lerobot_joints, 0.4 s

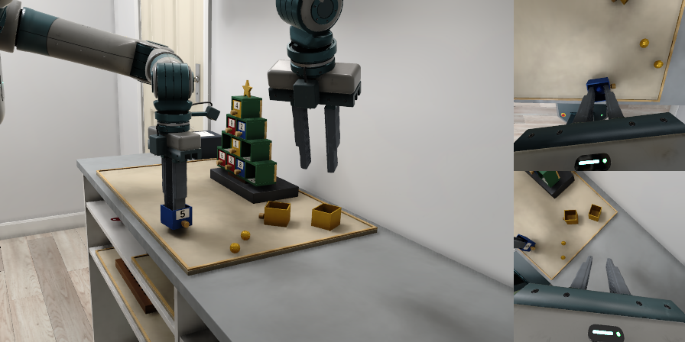R joints -29 138 -8 113 -32 20 -39, 562 -439 207, 31 22 -93, 58 -82 0, 34. L joints 77 -6 -96 101 -104 89 117, 414 -168 55, 0 0 -100, 16 -99 0, 23. Torso joints 698. Base. Camera 85 -1043 395, 49 83 -26, 86 -50 3
{"right_j1.pos": -28.6, "right_j2.pos": 138.4, "right_j3.pos": -8.0, "right_j4.pos": 113.4, "right_j5.pos": -31.6, "right_j6.pos": 19.9, "right_j7.pos": -39.0, "right_grip.pos": 27, "left_j1.pos": 76.6, "left_j2.pos": -5.7, "left_j3.pos": -95.6, "left_j4.pos": 101.1, "left_j5.pos": -104.4, "left_j6.pos": 88.6, "left_j7.pos": 117.0, "left_grip.pos": 18, "t1.pos": 698.4, "forward.pos": 0.0, "left.pos": 0.0, "turn_left.pos": 0.0}

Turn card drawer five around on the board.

{"right_j1.pos": -28.6, "right_j2.pos": 138.4, "right_j3.pos": -8.0, "right_j4.pos": 113.4, "right_j5.pos": -31.6, "right_j6.pos": 19.9, "right_j7.pos": -39.0, "right_grip.pos": 27, "left_j1.pos": 80.4, "left_j2.pos": 1.6, "left_j3.pos": -97.7, "left_j4.pos": 100.7, "left_j5.pos": -101.4, "left_j6.pos": 84.1, "left_j7.pos": 69.2, "left_grip.pos": 20, "t1.pos": 698.4, "forward.pos": 0.0, "left.pos": 0.0, "turn_left.pos": 0.0}
